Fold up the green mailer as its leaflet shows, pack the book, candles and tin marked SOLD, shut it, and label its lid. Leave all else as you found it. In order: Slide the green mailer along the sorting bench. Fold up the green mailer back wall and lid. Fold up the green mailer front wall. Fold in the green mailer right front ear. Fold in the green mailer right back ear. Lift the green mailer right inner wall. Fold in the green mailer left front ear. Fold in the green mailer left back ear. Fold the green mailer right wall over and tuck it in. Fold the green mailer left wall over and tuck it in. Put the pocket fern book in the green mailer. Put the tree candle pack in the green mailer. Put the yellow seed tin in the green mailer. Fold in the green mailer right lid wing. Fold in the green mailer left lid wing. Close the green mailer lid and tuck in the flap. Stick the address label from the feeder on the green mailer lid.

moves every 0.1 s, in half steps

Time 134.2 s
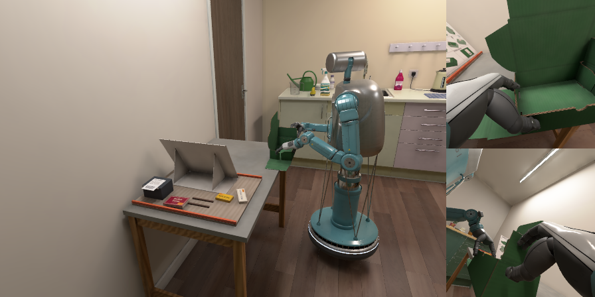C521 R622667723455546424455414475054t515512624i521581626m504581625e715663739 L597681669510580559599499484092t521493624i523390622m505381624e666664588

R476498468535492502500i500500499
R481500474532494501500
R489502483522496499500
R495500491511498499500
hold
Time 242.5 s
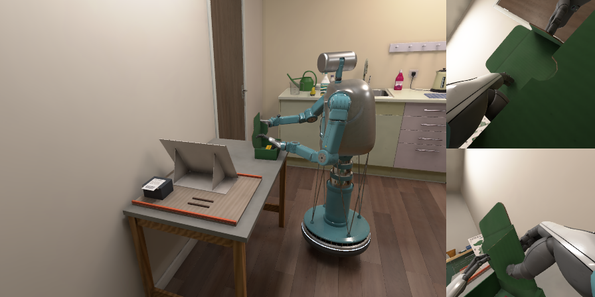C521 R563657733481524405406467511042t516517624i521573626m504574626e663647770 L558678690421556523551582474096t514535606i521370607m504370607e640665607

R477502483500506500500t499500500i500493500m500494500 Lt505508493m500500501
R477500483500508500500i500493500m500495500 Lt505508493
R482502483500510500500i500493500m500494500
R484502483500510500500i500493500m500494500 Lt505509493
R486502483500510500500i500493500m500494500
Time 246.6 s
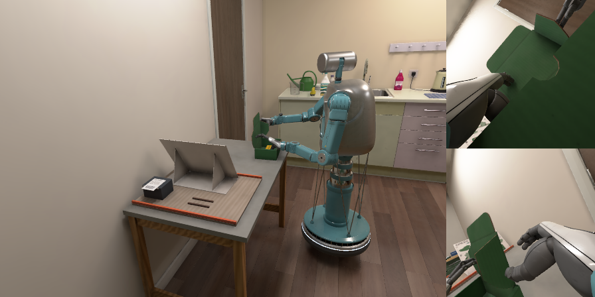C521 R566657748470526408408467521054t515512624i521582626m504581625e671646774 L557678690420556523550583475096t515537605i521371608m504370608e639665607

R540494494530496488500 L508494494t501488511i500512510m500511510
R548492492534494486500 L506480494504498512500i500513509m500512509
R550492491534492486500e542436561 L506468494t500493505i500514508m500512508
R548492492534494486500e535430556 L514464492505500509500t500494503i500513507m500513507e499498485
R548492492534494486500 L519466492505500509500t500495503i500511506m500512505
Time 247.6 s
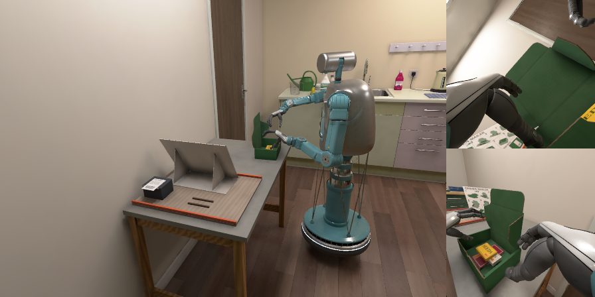C521 R591655744492580440401486495054t515512624i521582626m504581625e687616798 L567662686415546525541589478091t515513623i521407625m505407625e644665600

R523496472533496494500 L530470470495502482500t500489502i500512500m500512500
R517498459530502509500 L515478465493506474500t500490501i500511500m499512500
R509500445526508523500 L503486464494510467500t500490500i500511500m499506500
R499500435524508528500 L493490470495514466500t500490500i500505500m500505500
R490500435524510528500 L487494475498518467500t500491500i500504500m500504500e441478450
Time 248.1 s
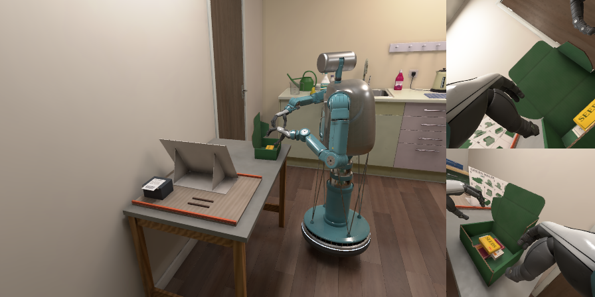C521 R595655733481591464403477493054t515512624i521582626m504581625e686620796 L571657678430566528559575471059t515497625i521423626m504421625e645663591

R482500446521512527500 L483496477500520466500t500491500e427468444
R480498459521516527500 L481496476500520466500t500491500
R479498473520520525500 L481494476500520466500t500490500
R478498485519522526500 L481496476502520465500t500494499i500506499m500503499
R476500490518524525500 L481496476502520465500t500499500i501500500m501500500
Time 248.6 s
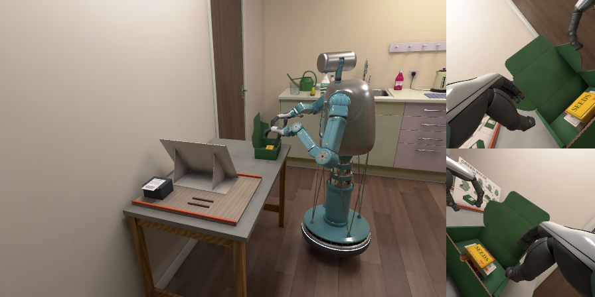C521 R589655723455588486411455502054t515512624i521582626m504581625e679638785 L567657672459583538573555459042t516483625i521426625m504425625e626652576

R475500491519524524500 L481496476499520464500t500498500m500499500
R475500491519524524500 L479496477499520464500i500497500
R475500491519524524500 L478498480499520464500
R475500491518524525500e482540446 L479498482500520466500
R475502491518524525500e481532449 L477498483502520465500
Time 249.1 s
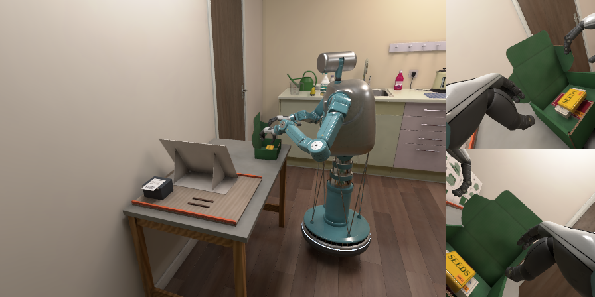C521 R582654722438578509423438511054t515512624i521582626m504581625e675651770 L563656666491590542577533446042t516482625i521425625m504425625e612635566

R475502491517522523500e481528449 L476498485502518465500
R480500493515518519500 L475498486503518467500
R488500495510510510500 L473500487505516472500
R495500498505504504500 L470498487514512479500
L467498488525506491500
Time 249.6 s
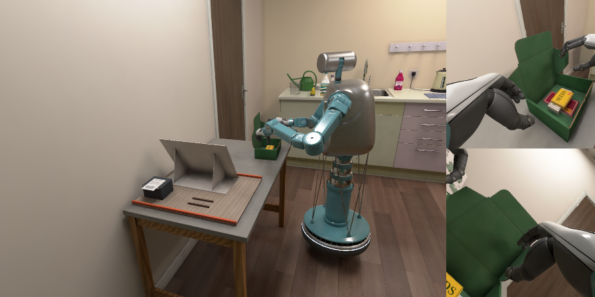C521 R577654721430565528435425513054t515512624i521582626m504581625e672656761 L557655662523587544574514434042t516482625i521425625m504425625e605627566

L459500490535500502500
L455502492540496506500
L451504497540494506500
R500500500 L450506500538494507500
L449506502538496507500
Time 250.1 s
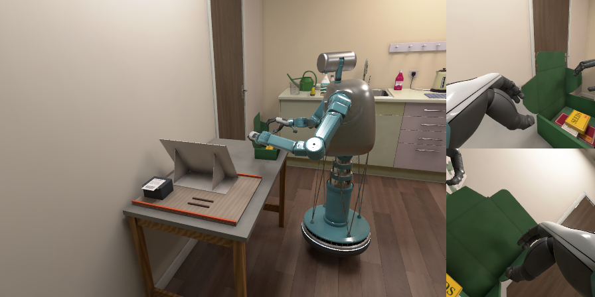C521 R577654721430565528436425514054t515512624i521582626m504581625e672656761 L544655661520566572574538445042t516482625i521425625m504425625e609637571

L449506502538496507500
L447504503538496507500
L448506505538496507500
L450506504537496505500
L453506505534496504500
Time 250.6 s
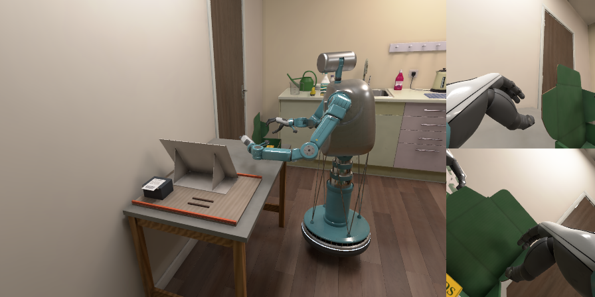C521 R577654721430565528436425514054t515512624i521582626m504581625e672656761 L530655662514538592573558465042t516482625i521425625m504425625e607648591

L460504506528496505500
L477504503518496504500
L489502501
hold
hold
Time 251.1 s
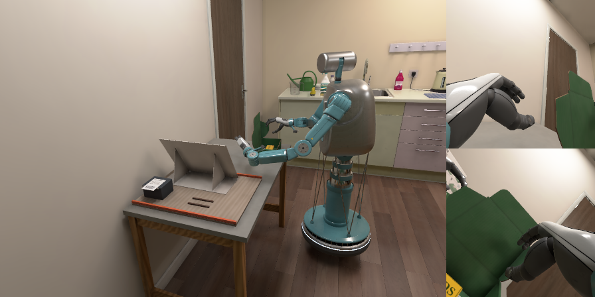C521 R577654721429565528436425514054t515512624i521582626m504581625e672656761 L524655663511524596572565475042t516482625i521425625m504425625e602647600

hold
hold
hold
R503498501
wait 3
Ri500501500
Rt500491501i500512499m500506500
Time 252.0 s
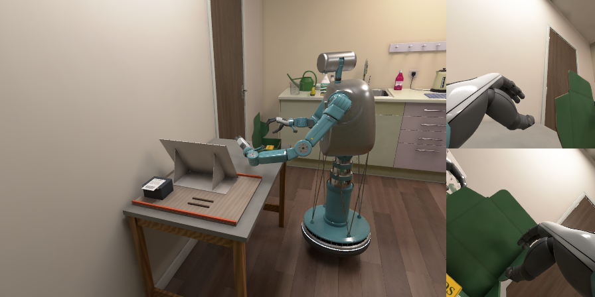C521 R577654721429565528436425514054t515512624i521582626m504581625e672656761 L524655663511525596572565475042t516482625i521425625m504425625e602647600

Rt499475498i500525495m500517498
Rt499461489i500540485m500535491
Rt500463484i500537483m500540485
Rt501475484
Rt500489490i500510493
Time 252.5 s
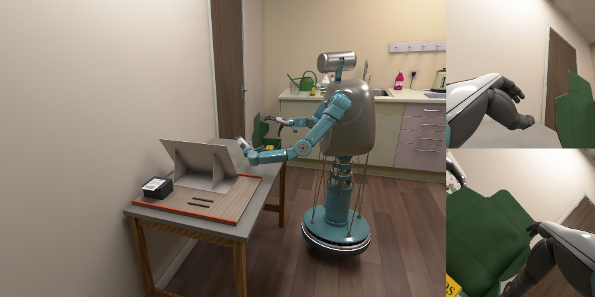C521 R577654721429565528436425514096t515468612i522627609m504624613e672656761 L524655663511525596572565475042t516482625i521425625m504425625e602647600

Rt500495495m500507496
Rt500498498
R493512504501500502500 L500500504
R474542511501500506500m500501499 L500500516
R466568516502500508500 L498500522
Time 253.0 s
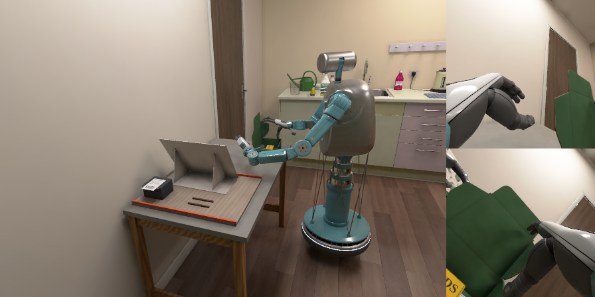C521 R574659722428563529438423513096t515464607i522630607m504630609e673656761 L524655665511525596572565475042t516482625i521425625m504425625e602647601

R475578513504500512500e505506493 L499500514
R486574508505500513500e504506491
R488562504505500513500 L500500500
R488550504503500510500
R492538502
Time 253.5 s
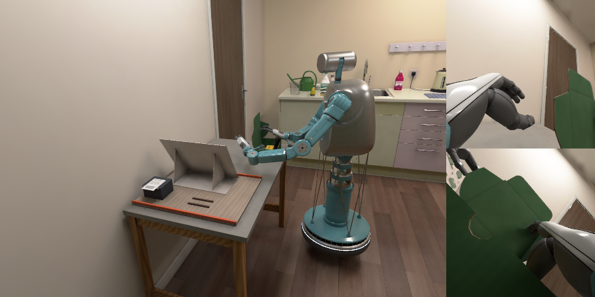C521 R569676724422554531446416510096t515464607i522630607m504631608e673658757 L524655667511525596572565475042t516482625i521425625m504425625e602647602

R495530503
R496526502500500500500
R497528504 L504500507502502499500
L510502527500504496500
R498526505t503498499 L519504540498506492500
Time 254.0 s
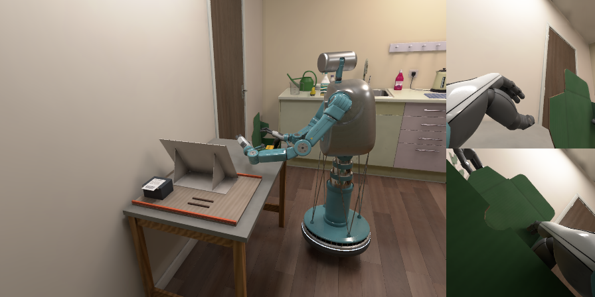C521 R569678724422555530445417511096t513466607i522630607m504631608e673658756 L525655669513524596572564474042t516482625i521425625m504425625e602647603

Rm500499500 L528506539498508488500
Rt504497498 L533506528497508486500
Rt504496498 L533504514497508486500
Rt505495498 L532504508497508486500
L530504504497508486500e512504471
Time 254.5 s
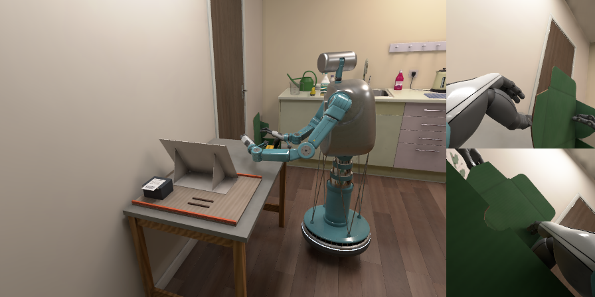C521 R569678724423556530444418511096t513466608i522630607m504630608e673658756 L534656675522524594577554468041t515481625i521425625m504425625e607651600

Rt505494497 L531504506496510484500t500501499
Rt504494496m501500501 L533506512496512484500t501502499
L535506522494514485500t502504500
Rt505493495 L531506533493514483500
Rt507493494m501501500 L525506543493512483500t502506501
